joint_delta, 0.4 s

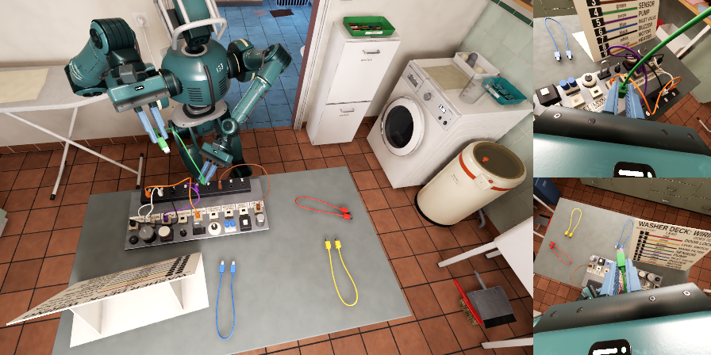R joints 140 35 -98 58 -80 96 15, 554 -292 523, 58 0 -82, 11 -99 8, 13. L joints 122 -2 -126 94 -131 8 84, 481 -196 185, 36 -74 -56, -89 -46 3, 13. Torso joints 386. Base. Camera 1022 -324 968, -45 35 -82, 53 84 6

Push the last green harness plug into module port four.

R459590538502588557255487 L478439608592477932714487 T499 B500500500
